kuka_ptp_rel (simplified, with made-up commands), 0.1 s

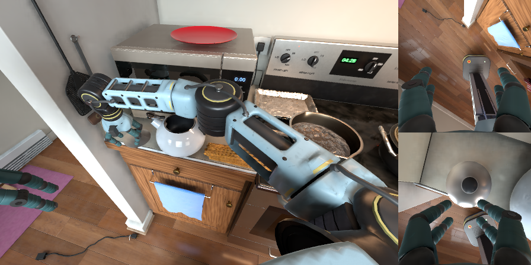R joints 94 1 -97 50 -93 84 -16, 608 -21 50, 18 -8 -98, -41 -91 0, 44, tips 18 -30 131, 19 30 131, -19 30 131, -19 -30 131. L joints 120 57 -93 121 -64 101 -24, 367 191 198, 0 0 -100, 0 -100 0, 112, tips 19 66 131, 19 -66 131, -19 -66 131, -19 66 131. Torso joints 695. Camera 126 -39 479, 62 -36 -70, -50 -87 0

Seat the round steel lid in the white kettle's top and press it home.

R: GRIP(44.6)
